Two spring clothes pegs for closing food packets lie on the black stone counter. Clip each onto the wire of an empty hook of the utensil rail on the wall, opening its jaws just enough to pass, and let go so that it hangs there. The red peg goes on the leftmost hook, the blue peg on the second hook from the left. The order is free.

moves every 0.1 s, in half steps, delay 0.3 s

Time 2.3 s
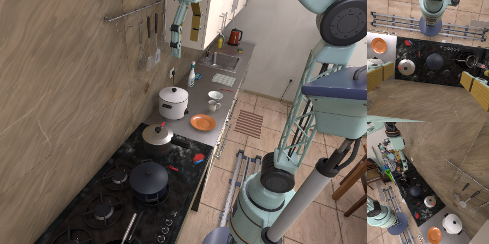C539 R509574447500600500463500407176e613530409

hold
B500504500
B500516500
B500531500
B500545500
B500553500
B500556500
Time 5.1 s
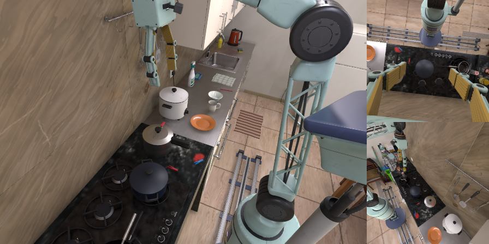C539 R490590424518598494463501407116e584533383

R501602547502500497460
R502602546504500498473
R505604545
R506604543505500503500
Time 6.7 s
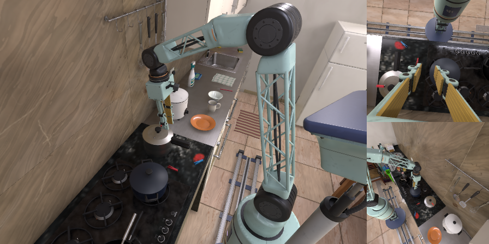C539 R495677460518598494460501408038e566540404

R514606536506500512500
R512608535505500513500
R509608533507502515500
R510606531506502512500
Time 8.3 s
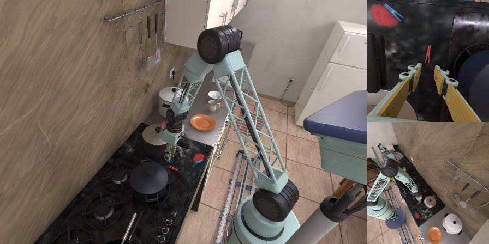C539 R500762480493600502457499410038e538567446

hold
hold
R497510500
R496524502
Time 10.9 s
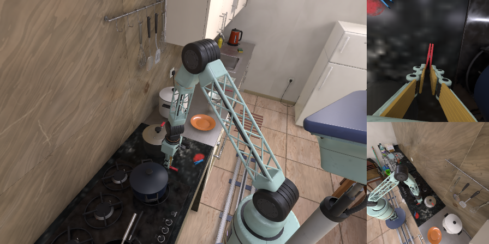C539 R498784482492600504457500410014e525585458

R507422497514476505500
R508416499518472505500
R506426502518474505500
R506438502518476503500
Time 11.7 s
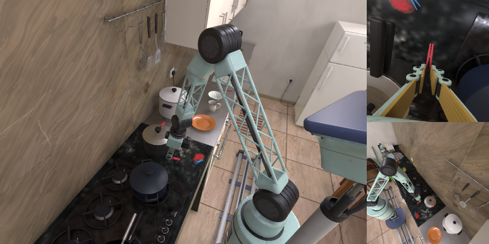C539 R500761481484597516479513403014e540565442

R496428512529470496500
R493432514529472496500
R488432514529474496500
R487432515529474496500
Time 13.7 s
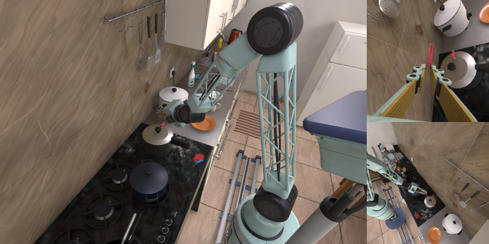C539 R484689499453554570562576483014e568539406

R467434523532474493500
R467434523532474493500
R466434525533476494500
R464434524532476493500
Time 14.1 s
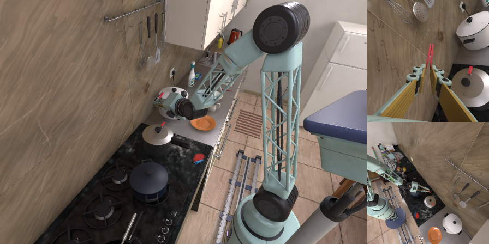C539 R477675504443542570567573511014e572538405

R464432524532474493500
R466432525532474493500
R465432522532474496500
R461434521532474496500
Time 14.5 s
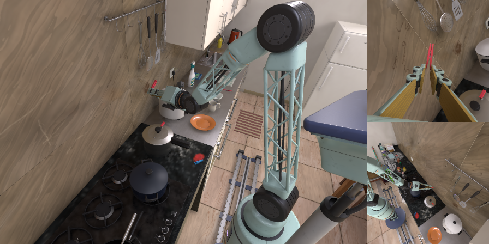C539 R470662509433531568567563538014e575538406

R462432523532474493500
R461430524532476493500
R460430523532476493500
R457430524532476493500
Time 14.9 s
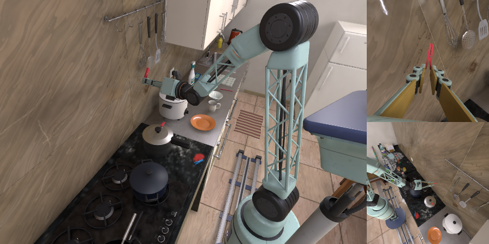C539 R463649513424522561562551559014e577538409

R458426525533476491494
R457424524532478493500
R458428522531480495494
R461436521526482494500
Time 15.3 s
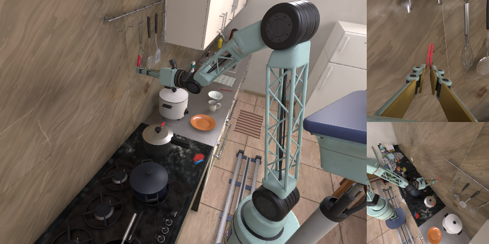C539 R455635517415515551553531579014e579538411

R467446519521486495500
R476458513514492498500
R484474509509496501500
R493488503
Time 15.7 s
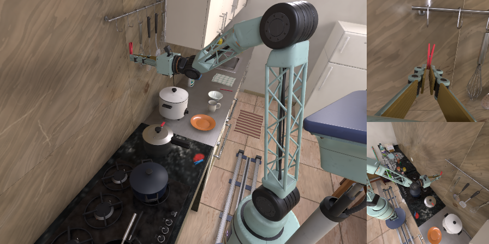C539 R445619523409511540540507591008e579539414

hold
R500500500
hold
hold
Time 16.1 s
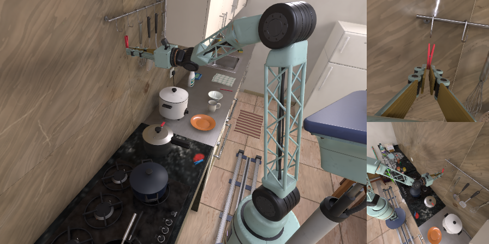C539 R442613525407510536536500593008e579539415

R489500502
R479498502
R469498505
R468496507
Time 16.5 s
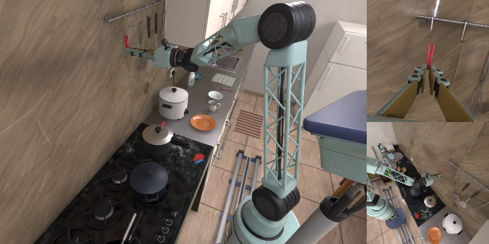C539 R442613525407509536536500593008e579539416

R474492506
R479492505
R489486502
R497484500
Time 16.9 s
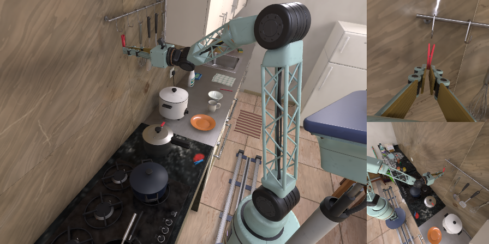C539 R437612526407509536536500593008e576540417

R500484500
R500482500
R500484500
R500486500500500500530
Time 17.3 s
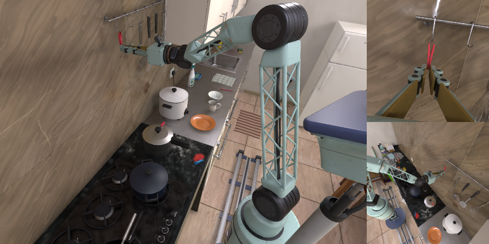C539 R433610526407509536536500593008e575541417

R500490500
hold
hold
hold
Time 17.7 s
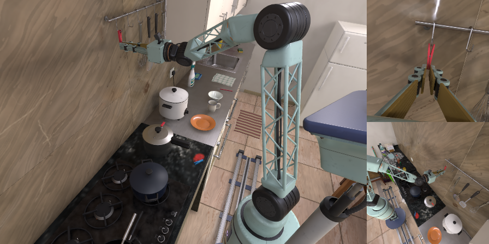C539 R434607526407509536536500593012e576540416

hold
hold
hold
hold
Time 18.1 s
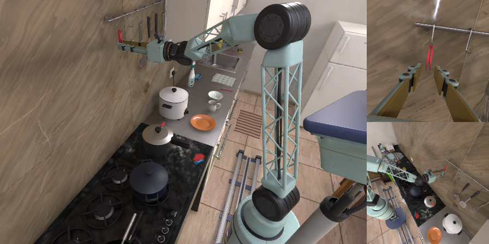C539 R433606526407509536536500593038e576540416

R509508497498502499500
R519516494496504499500
R535528488490506500500
R546540486483508500500
R563556483478514500500
R575566479474518499500
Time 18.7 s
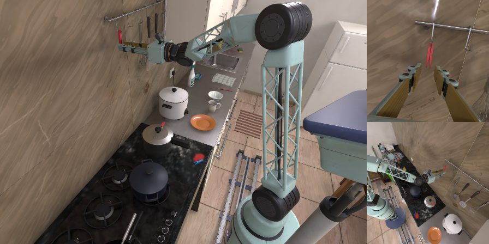C539 R435608526408510537538501593038e577540415

R583574475471522497500
R586578475467522494500
R587580473466524493500
R586580475466526493500
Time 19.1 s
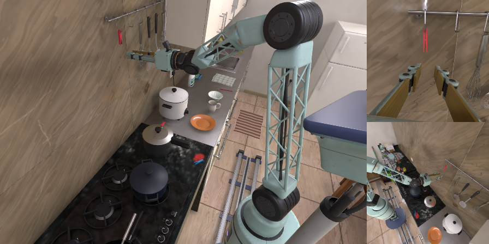C539 R447618522411514544546515588038e582537410

R584580473467526492500
R584582473467526492500
R586582475467528492500
R586582475467528492500
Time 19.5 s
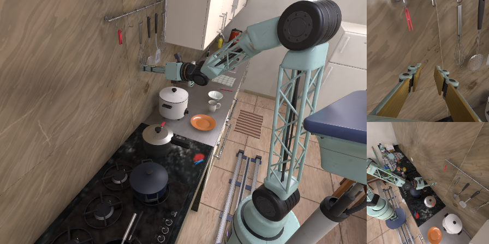C539 R465634517419526553559532574038e588534402

R584582473465528490500
R586582475465528490500
R583584475467528492500
R582586477468528490500
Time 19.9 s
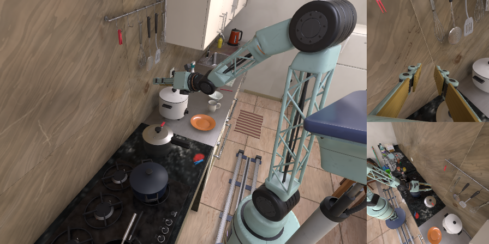C539 R483650512431541560572544553038e593533396

R582586477466528489500
R582584477465528490500
R581586478465528490500
R581588478468528490500
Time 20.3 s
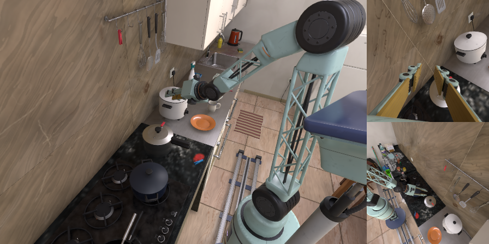C539 R498665507442554561580551531038e596532393

R578590479468528490500
R575592479466528489500
R573594483465528490500
R569598485465528490500
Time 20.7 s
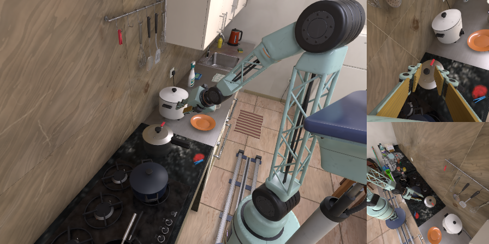C539 R516685501457572555586551501038e595532395

R566602485465526490500
R560604488467526492500
R554608489467526492500
R548612490466526493500
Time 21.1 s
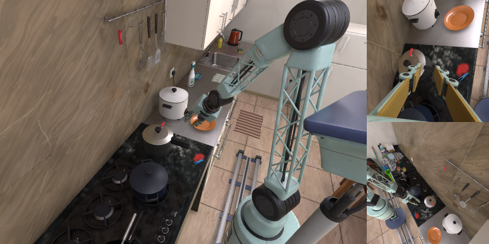C539 R530704496471585545586544474038e591534404

R540614491466526493500
R532616488467526494500
R524620487469526496500
R518620488470526494500
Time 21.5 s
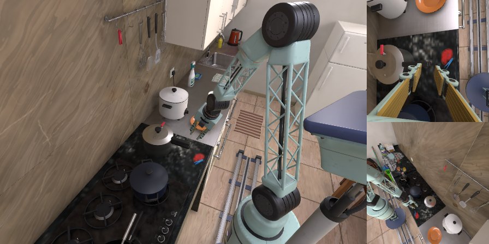C539 R539725493482594528581530450038e582541422

R512616489473526493500
R503608492477526494500
R499594492483524496500
R495576497490518498500
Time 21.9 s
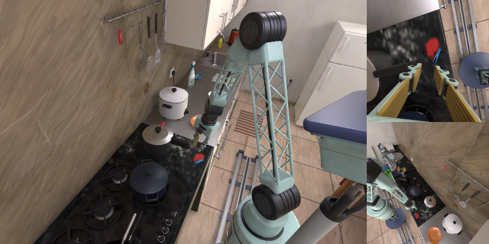C539 R545749491489599509570514430038e572554448

R495552497493514500500
R496534499496508499500
R497514500
hold
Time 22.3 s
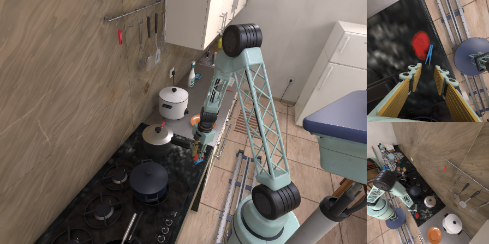C539 R545769490493600497558502419038e563570468

R500498500
hold
hold
R502500501499502502500
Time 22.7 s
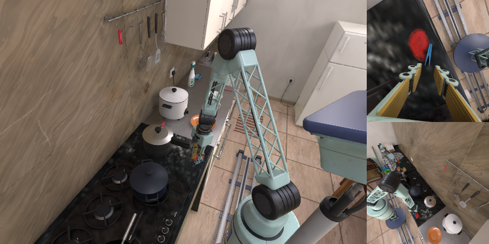C539 R544774490493600495555499417038e561574472

R502502504497502505500
R502510504493504510500
R500520507492504511500
R498532506496504509500
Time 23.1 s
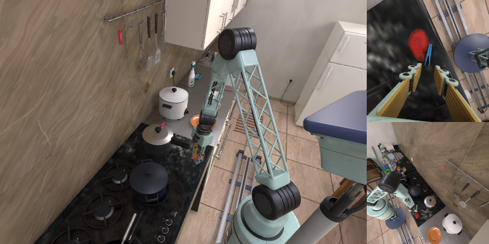C539 R544774490493600495555500417038e562574472

R496542502498502506500
R496536499
R496524499
R497510500
